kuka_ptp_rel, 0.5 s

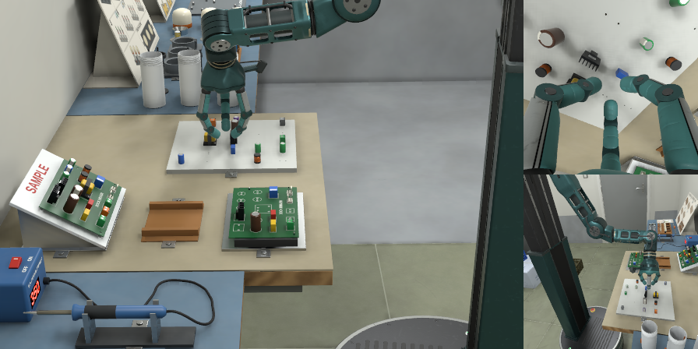R joints -11 18 66 -40 -86 -86, 476 8 49, -1 1 -100, -17 98 1, 27, tips 0 -21 152, 19 11 153, -19 11 152. Torso joints 833. Base. Camera 115 1655 749, 15 -89 -43, -99 -16 -2

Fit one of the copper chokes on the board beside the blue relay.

PTP_REL {A1 10.40, A2 9.16, A3 -16.31, A4 -1.29, A5 11.28, A6 -2.03}
GRIP(26.7)
